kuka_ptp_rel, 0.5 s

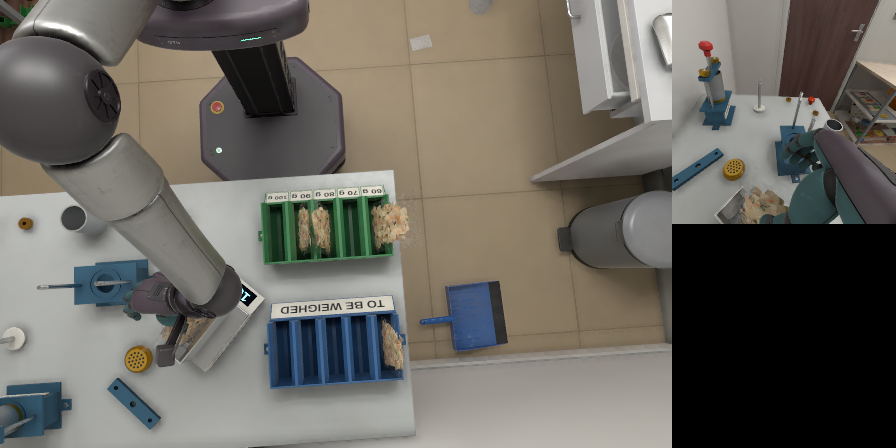R joints 5 62 10 90 104 -56 5, 591 -130 206, 42 -20 -88, -41 -91 1, 70, tips 15 4 124, 21 89 125, 4 90 125, -13 90 122, -27 90 109. Torso joints 860. Base. Camera 522 196 1037, -10 1 -99, 6 100 0

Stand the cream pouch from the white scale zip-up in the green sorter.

PTP_REL {A1 -1.44, A2 1.31, A3 -0.12, A4 -2.70, A5 1.71, A6 -0.84, A7 -1.22}
GRIP(30.9)
SET_thumb({thumb_x 0.0, thumb_y 19.4, thumb_z -0.2})
SET_index({index_x -0.2, index_y -19.0, index_z 0.2})
SET_middle({middle_x 0.0, middle_y -19.0, middle_z -0.4})
SET_ring({ring_x 0.1, ring_y -19.2, ring_z 0.1})
SET_little({little_x 0.9, little_y -18.4, little_z 0.3})
